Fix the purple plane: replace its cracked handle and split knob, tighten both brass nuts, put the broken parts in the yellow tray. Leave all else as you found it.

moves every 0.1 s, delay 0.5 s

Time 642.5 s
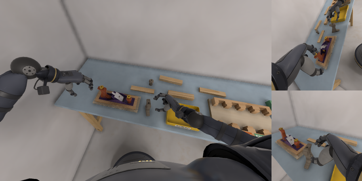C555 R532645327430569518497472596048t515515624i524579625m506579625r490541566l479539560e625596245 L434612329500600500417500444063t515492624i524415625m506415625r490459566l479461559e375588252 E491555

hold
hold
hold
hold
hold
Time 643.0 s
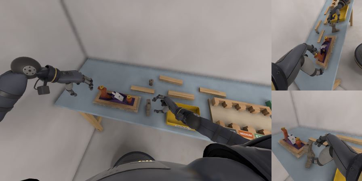C555 R531648327427567517496471595048t515515624i524579625m506579625r490541566l479539560e621601242 L434612328500600500417500444062t515492624i524415625m506415625r490459566l479461559e375588252 E491555

R499499499
L500500501
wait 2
R489509502
R480518504500500501500t500504500i500496500m500496500
R480518505t500505500i500495500m500495500
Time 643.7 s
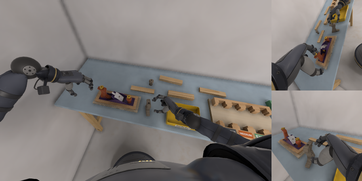C555 R530648327427567517496471595048t515515624i524579625m506579625r490541566l479539560e621601242 L434612329500600500417500444062t515492624i524415625m506415625r490459566l479461559e375588252 E491555

R485513504i500495500
R492507502t500504500i500495500m500495500
Rt500503500i500495500m500496500
Rt500503500i500495500m500496500
Rt500503500i500495500m500496500
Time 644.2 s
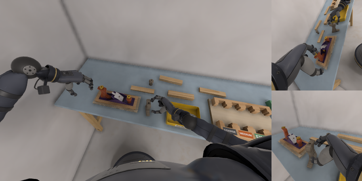C555 R526652327427566517496471596047t515516624i524578625m506578625r490541566l479539560e617606243 L434612329500600500417500444063t515492624i524415625m506415625r490459566l479461559e375588253 E491555

Rt500503500i500495500m500496500
Rt500504500i500495500m500496500
Ri500495500m500496500
Rt500499500i500499500m500495500
Rt500505499i499497499m500498499l500500499
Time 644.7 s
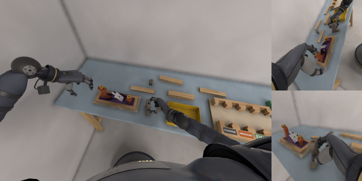C555 R522655328427566517496471595033t515522624i524570625m506571625r490541566l479539560e614610244 L434612329500600500417500444063t515492624i524415625m506415625r490459566l479461559e375588253 E491555

Rt501515497i499493498m500495498r500500498l501501498
Rt502524493i499490496m500493496r500500497l501500497
Rt502524493i499489496m500491496l501501497
Ri498487496m500490496r500500497
R501497500500500499500r500500497l500500498
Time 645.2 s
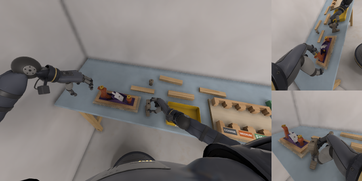C555 R522655328427566517496471596027t515523624i524565626m506566626r490541566l479539560e614609244 L434612329500600500417500444063t515492624i524415625m506415625r490459566l479461559e375588252 E491555

R502484500499500496500m499489496l500500498
R505471499499501490500r500500497l500500498e524472524
R517468497499503480500e531458532
R530473494498504471500t502523493r500501497l500501498
R539483492497505466500
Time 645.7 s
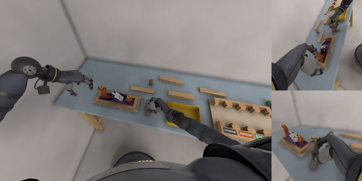C555 R522656328427566517496471596024t516526624i524565625m506566625r490541563l479540556e614610244 L434612329500600500417500444063t515492624i524415625m506415625r490459566l479461559e375588252 E491555

R542493490497504465500
R543498491497504465500r499501498l500501498
R543500492497505466500
R543501492497505466500
R542504493496504465500
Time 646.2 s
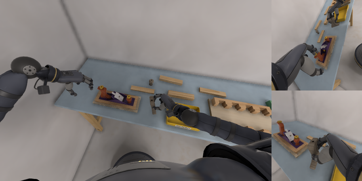C555 R530644327449584518492474596024t515525624i523564625m506565625r490541559l479540554e626593256 L434612329500600500417500444063t515492624i524415625m506415625r490459566l479461559e375588252 E491555

R538514494496505465500
R533525495496505465500e480533506
R519537497497504468500e471542507
R506544499497503473500e465545507
R499539500498502484500e472533503
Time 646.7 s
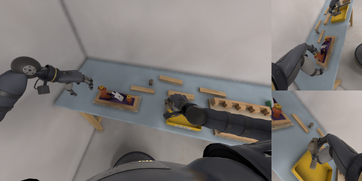C555 R556642322511598515488486598024t515525624i523564625m506565625r490542556l478542551e629585263 L434612329500600500417500444063t515492624i524415625m506415625r490459566l479461559e375588253 E491555

R498529500e485517499
R499518499500500499500e494507498
R500509499 L501499499
hold
hold
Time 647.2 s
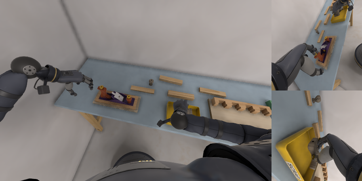C555 R572656320565576506492499600024t515525624i523564625m506565625r490542556l478542551e617602266 L434612329500600500417500444063t515492624i524415625m506415625r490459566l479461559e375588253 E491555

hold
Rt501512497i500494498m500495498
Rt500501500i501500500m500500501
Rt500499500i500502500m500502500
Rt500498500i500503500m500503500
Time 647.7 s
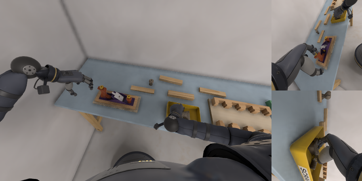C555 R572665320569572505492500600024t515525624i523564625m506565625r490542556l478542551e613607266 L434612329500600500417500444062t515492624i524415625m506415625r490459566l479461559e375588253 E491555

Ri500504500m500503499
Rt500499500m500502500
R500501500t500496499i500509500m500505500r500499502l500499501
Rt500497500i500510501r500499504l500499503
Rt500499500i501510501l501497504
Ri501507501r500499506l501499505
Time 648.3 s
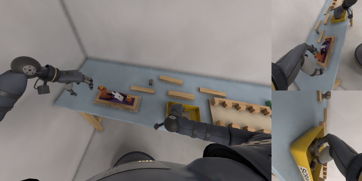C555 R572665320569572505492500600029t515522624i523565625m506567625r490542556l478542551e613607265 L434612329500600500417500444062t515492624i524415625m506415625r490459566l479461559e375588253 E491555

R500491501t500496500i501512500m500506500
R500473501i502512500r500500504l500500503
R495463510500497504500i501504500r500500502
R485468525499492510500i500497500r500500502l500500502
R477478539497489514500i499495500
R473487547497487516500e499490521
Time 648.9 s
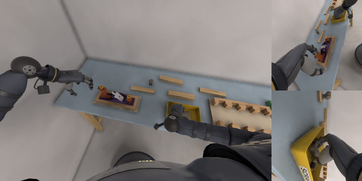C555 R572665320569572505492500600038t515520624i523574625m506573625r490541561l478539555e613607266 L434612329500600500417500444062t515492624i524415625m506415625r490459566l479461559e375588253 E491555

R471493550496487516500r500500501l501500501e497491522
R471494550495487516500
R470494550495486517500
R470494550494486517500
R470495550493487516500
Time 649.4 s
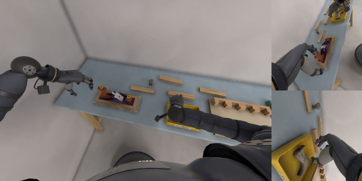C555 R565651330558581510483500598049t515515624i524580625m506578625r490540565l478539559e616601271 L434612329500600500417500444062t515492624i524415625m506415625r490459566l479461559e375588253 E491555

R471496551493487516500
R472496550492487515500
R474497546492488513500
R478501537494491510500
R485506526496494507500
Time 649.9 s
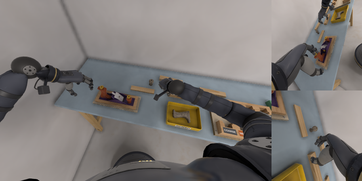C555 R548648356529595512458501591048t515515624i523579625m506578625r490540566l479539560e611599283 L434612329500600500417500444063t515492624i524415625m506415625r490459566l479461559e375588253 E491555

R491508515498496504500
hold
hold
hold
hold
